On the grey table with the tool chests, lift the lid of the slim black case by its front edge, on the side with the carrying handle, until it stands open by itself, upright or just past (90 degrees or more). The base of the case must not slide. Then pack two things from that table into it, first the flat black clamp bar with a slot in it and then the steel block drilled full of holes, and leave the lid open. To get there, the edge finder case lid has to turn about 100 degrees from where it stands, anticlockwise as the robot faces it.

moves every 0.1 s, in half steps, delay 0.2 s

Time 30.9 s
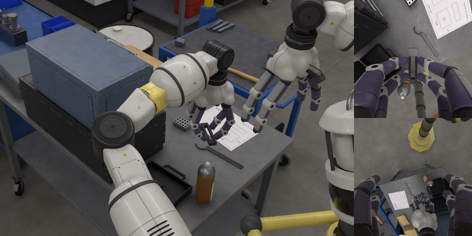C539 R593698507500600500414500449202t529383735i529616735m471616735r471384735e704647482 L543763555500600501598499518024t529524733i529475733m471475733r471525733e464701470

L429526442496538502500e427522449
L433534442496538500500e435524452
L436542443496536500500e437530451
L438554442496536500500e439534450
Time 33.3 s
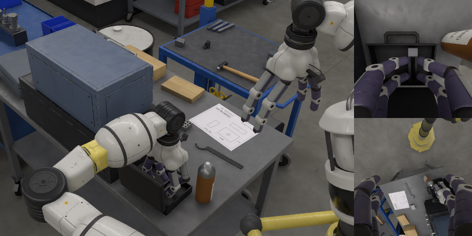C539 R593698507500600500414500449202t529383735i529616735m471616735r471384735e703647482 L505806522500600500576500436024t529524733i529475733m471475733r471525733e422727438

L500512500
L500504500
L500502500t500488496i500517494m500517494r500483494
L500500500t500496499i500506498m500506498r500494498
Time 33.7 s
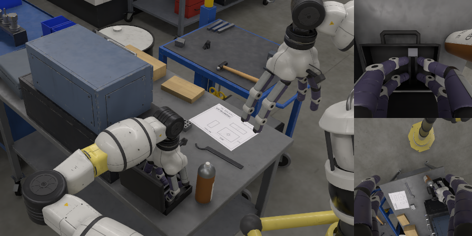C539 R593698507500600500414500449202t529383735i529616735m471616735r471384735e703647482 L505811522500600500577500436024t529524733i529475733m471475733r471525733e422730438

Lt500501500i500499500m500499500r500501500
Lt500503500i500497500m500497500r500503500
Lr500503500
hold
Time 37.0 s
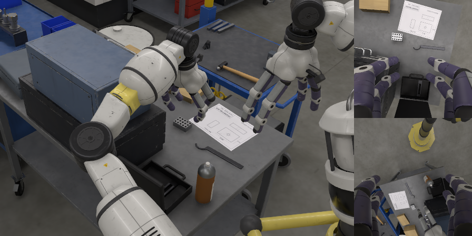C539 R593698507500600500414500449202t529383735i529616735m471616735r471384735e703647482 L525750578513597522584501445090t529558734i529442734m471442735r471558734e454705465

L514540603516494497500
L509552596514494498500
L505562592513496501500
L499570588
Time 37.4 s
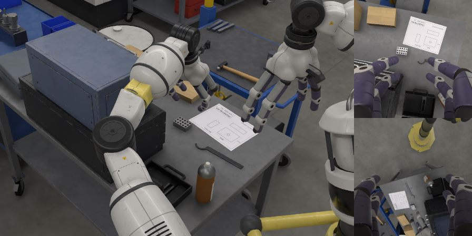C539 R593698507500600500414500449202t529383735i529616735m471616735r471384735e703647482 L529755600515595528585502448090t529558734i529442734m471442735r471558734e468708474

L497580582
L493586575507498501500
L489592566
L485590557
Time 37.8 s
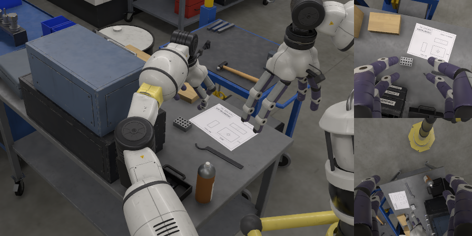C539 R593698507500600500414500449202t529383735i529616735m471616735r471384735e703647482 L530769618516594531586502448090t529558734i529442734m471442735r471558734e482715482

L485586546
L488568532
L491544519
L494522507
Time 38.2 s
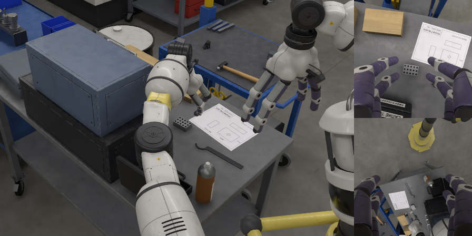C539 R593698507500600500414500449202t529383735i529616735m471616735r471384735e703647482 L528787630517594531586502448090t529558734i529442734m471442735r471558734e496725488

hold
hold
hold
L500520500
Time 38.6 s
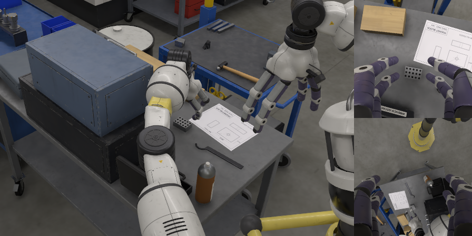C539 R593698507500600500414500449202t529383735i529616735m471616735r471384735e703647482 L527793632515593533586504449090t529558734i529442734m471442735r471558734e496728489

L499538498
L499552498
L498552501
L500546500
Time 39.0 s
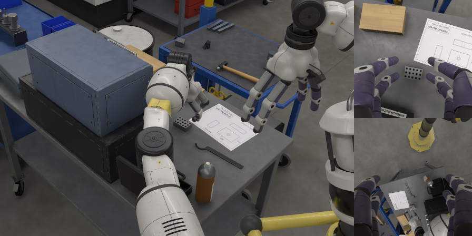C539 R593698507500600500414500449202t529383735i529616735m471616735r471384735e703647482 L527797632515593533586505449090t529558734i529442734m471442735r471558734e494730488

L500536500
L499528498
L499520498
L500510500
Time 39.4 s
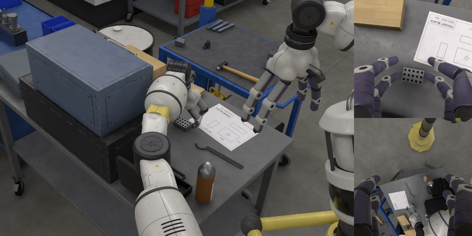C539 R593698507500600500414500449202t529383735i529616735m471616735r471384735e703647482 L527807632515593533586505449090t529558734i529442734m471442735r471558734e493735488

hold
hold
Lt500494500i500506500m500506500r500495500
Lt500488500i500512500m500512500r500488500
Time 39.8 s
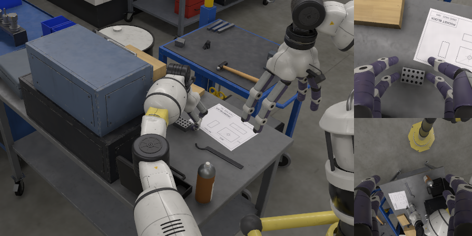C539 R593698507500600500414500449202t529383735i529616735m471616735r471384735e703647482 L526809632515593533586504449090t529558734i529442734m471442735r471557734e492736488

Lt500488500i500512500m500512500
Lt500488500i500512500m500512500r500489500
Lt500488500i500512500m500499500r500501501
Lt500488500i500512500r500501500
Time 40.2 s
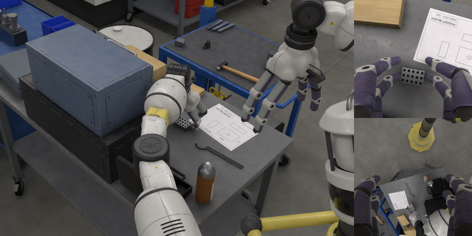C539 R593698507500600500414500449202t529383735i529616735m471616735r471384735e703647482 L526809632515593533586504449071t529548735i529452734m471450735r471550734e492736488

Lt500500499i500501499m500506498r500496499
Lt500497498i500507497m500518496r500485497
Lt500490495i500517493m500529493r500474494
Lt500482494i500526491m500536490r500466491
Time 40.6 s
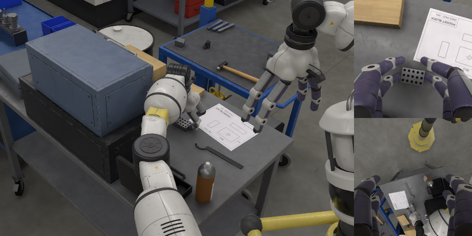C539 R593698507500600500414500449202t529383735i529616735m471616735r471384735e703647482 L527809632515593533586504449046t529535734i529464734m471449735r471549734e492736488

Lr500466491
Lt500494498i500509497m500535490
hold
Li500499501
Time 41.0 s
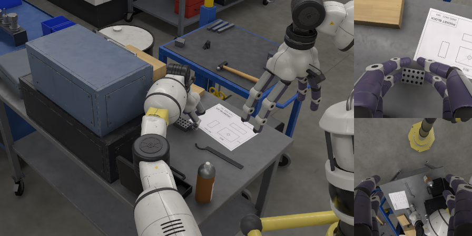C539 R593698507500600500414500449202t529383735i529616735m471616735r471384735e703647482 L526810632515593533586504449010t529521728i529486726m471452734r471548734e492736488

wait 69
L500486500
L502472499
L510458487503496501500
L519452468500494500500
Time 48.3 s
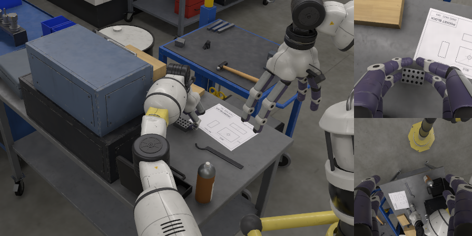C539 R593698507500600500414500449202t529383735i529616735m471616735r471384735e703647482 L526809632515593533586504449008t529520728i529487726m471452734r471548734e492736488

L533448446500492500500
L544446431497492499500
L545450419497490499500
L541454414497488497500
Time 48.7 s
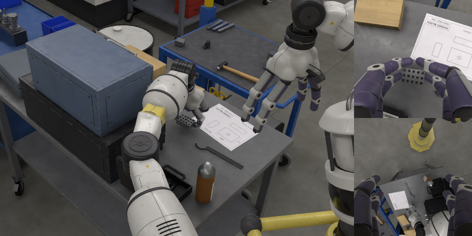C539 R593698507500600500414500449202t529383735i529616735m471616735r471384735e703647482 L530800626513593536588506454008t529520728i529487726m471452734r471548734e482731484

L533460411495486498500
L525464408492486497500
L514468402492486497500
L502472399494486496500e447474464
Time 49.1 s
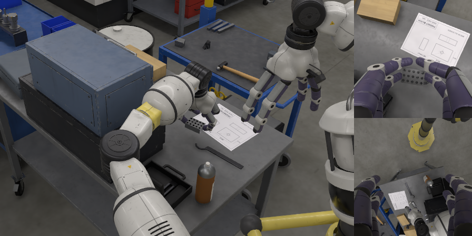C539 R593698507500600500414500449202t529383735i529616735m471616735r471384735e704647482 L539791608508592538593507463008t529520728i529487726m471452734r471548734e467724477

L486478397494486496500e442474458
L474482400492486497500
L458490403490484498500
L447496409491484500500
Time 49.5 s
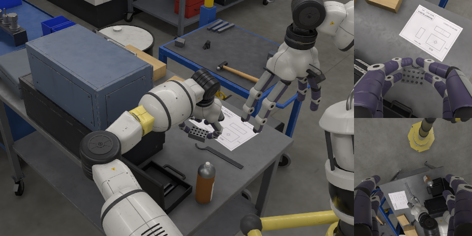C539 R593698507500600500414500449202t529383735i529616735m471616735r471384735e704647482 L540786587505592540597506475008t529520728i529487726m471453734r471549734e454718468

L434504413493484499500
L427508423493486499500
L419512429493486499500
L416516436493486499500e444504437
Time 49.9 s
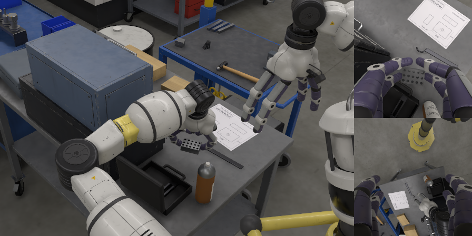C539 R593698507500600500414500449202t529383735i529616735m471616735r471384735e704647482 L529785567501592540599505487008t529520728i529487726m471453734r471549734e439718456

L414518442494486501500
L412520449494486501500
L415522456494490501500
L424522466494494501500
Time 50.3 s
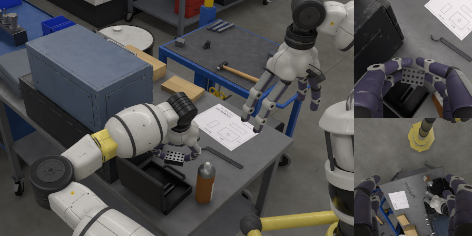C539 R593698507500600500414500449202t529383735i529616735m471616735r471384735e704647482 L511789552498592539600504497008t529520728i529487726m471453734r471549734e426720441

L441518475
L463512486496498502500
L482506495
hold
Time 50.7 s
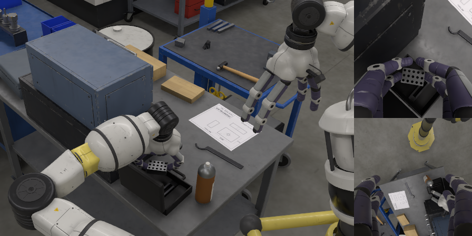C539 R593698507500600500414500449202t529383735i529616735m471616735r471384735e704647482 L495794544496593537600503502008t529520728i529487726m471453734r471549734e417724429

hold
hold
hold
hold
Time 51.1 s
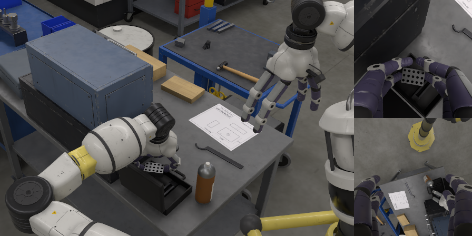C539 R593698507500600500414500449202t529383735i529616735m471616735r471384735e703647482 L493796544496593537600504503008t529520728i529487726m471453734r471549734e416725428

hold
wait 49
L504500500504506498500
L507504501508512499500
L509520500510514498500e484512474
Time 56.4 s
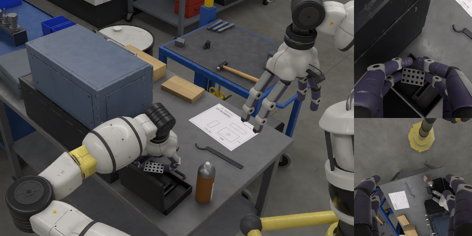C539 R593698507500600500414500449202t529383735i529616735m471616735r471384735e703647482 L493796544495593536600504503008t529520728i529487726m471453734r471549734e416725428

L507532501510512498500e484514474
L504540500506508498500
L502538499
L501530497
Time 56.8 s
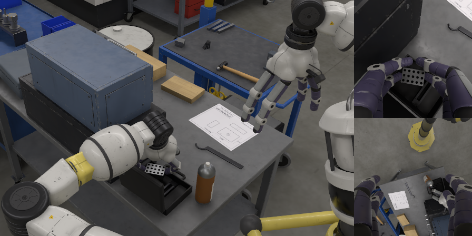C539 R593698507500600500414500449202t529383735i529616735m471616735r471384735e703647482 L495800545500590543600503494008t529520728i529487726m471453734r471549734e413727424

L499518498
L499508498
Lt500501500m500534490
Lt500508503i500491503m500525494r500475494
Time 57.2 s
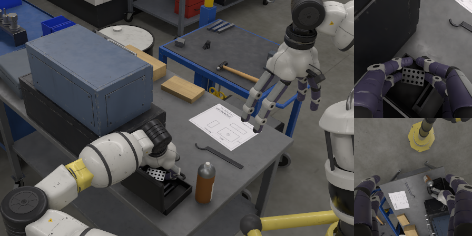C539 R593698507500600500414500449202t529383735i529616735m471616735r471384735e703647482 L495807545501590544600503493008t529520728i529487726m471453734r471549734e413731423

Lt500521505i500474507m500508498r500491498
Lt500529506i500464508m500497500r500502500
Lt500523504i500470506m500495500r500504500
Li500483502m500495500r500504500
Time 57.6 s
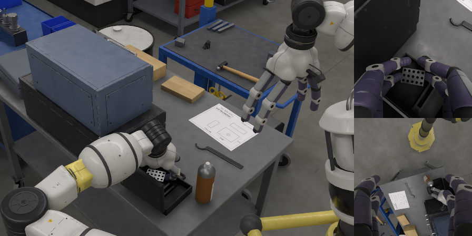C539 R593698507500600500414500449202t529383735i529616735m471616735r471384735e703647482 L495807545501590544600503493026t529529731i529478729m471452734r471549734e413731423

hold
Lm500499500r500501500
hold
Lm500501500
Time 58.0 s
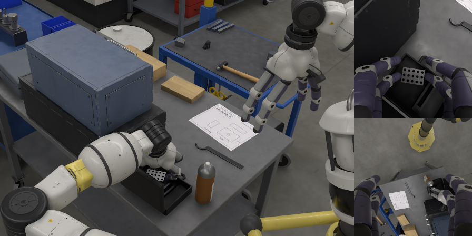C539 R593698507500600500414500449202t529383735i529616735m471616735r471384735e703647482 L495807545501590544600503493078t529552735i529448734m471447734r471553734e413731423

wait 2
L500478500
L503454501
L512430502
L524422500e512466517
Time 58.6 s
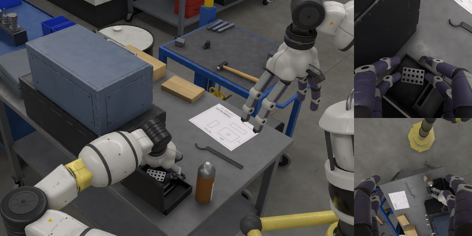C539 R593698507500600500414500449202t529383735i529616735m471616735r471384735e703647482 L495804545501590544600502493079t529552735i529448734m471447734r471553734e413730423

L542414506e523456532
L558418508e530456544
L569418509e538454553
L568418512t500506500i500494500m500494500r500505500e544450555
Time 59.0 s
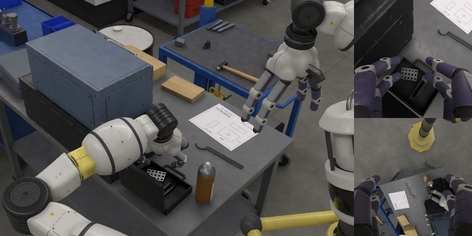C539 R593698507500600500414500449202t529383735i529616735m471616735r471384735e703647482 L502787545501590544600502493079t529552735i529448734m471447734r471553734e415724426

L567424514t500515500i500485500m500485500r500514500
L562432517t500514500r500514500
L550452515
L535468511
